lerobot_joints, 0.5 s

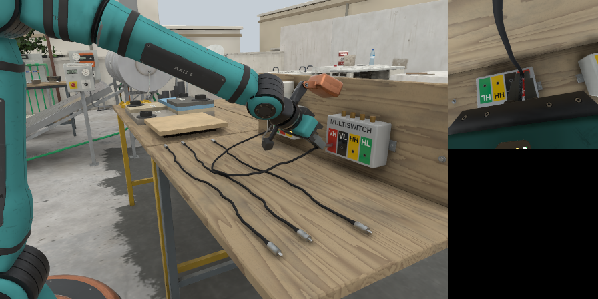R joints -8 5 111 41 18 -49, 831 153 85, 72 30 -63, -38 92 0, 6. Camera 525 -599 317, 6 95 -30, 100 -8 -3
{"j1.pos": -8.0, "j2.pos": 5.4, "j3.pos": 110.7, "j4.pos": 41.1, "j5.pos": 17.6, "j6.pos": -49.0, "grip.pos": 6}

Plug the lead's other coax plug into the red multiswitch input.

{"j1.pos": -8.3, "j2.pos": 6.5, "j3.pos": 109.7, "j4.pos": 42.5, "j5.pos": 16.9, "j6.pos": -50.2, "grip.pos": 0}
